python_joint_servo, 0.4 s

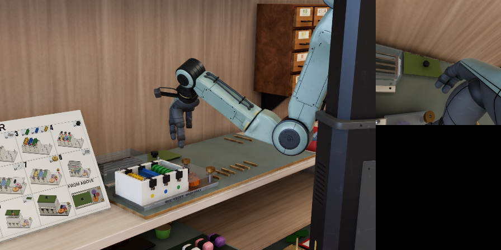R joints -56 10 113 -31 -100 46, 432 359 144, -1 -1 -100, 100 -3 0, 77, tips 19 8 148, 30 105 150, 8 105 150, -14 48 79. Torso joints 701. Base. Camera -1117 628 579, 95 -18 -24, -19 -98 1
arm.servo_j([-0.984, 0.175, 1.968, -0.548, -1.746, 0.799])
arm.gripper.move(0.077)
arm.move_thumb(0.019, 0.008, 0.148)
arm.move_index(0.030, 0.105, 0.150)
arm.move_middle(0.008, 0.105, 0.150)
arm.move_ring(-0.014, 0.048, 0.079)
torso.move(0.701)
base.move(0.000, 0.000, 0.000)

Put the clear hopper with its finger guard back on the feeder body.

arm.servo_j([-0.965, 0.317, 1.756, -0.398, -1.555, 0.596])
arm.gripper.move(0.109)
arm.move_thumb(0.019, -0.010, 0.149)
arm.move_index(0.031, 0.119, 0.150)
arm.move_middle(0.008, 0.122, 0.150)
arm.move_ring(-0.014, 0.049, 0.079)
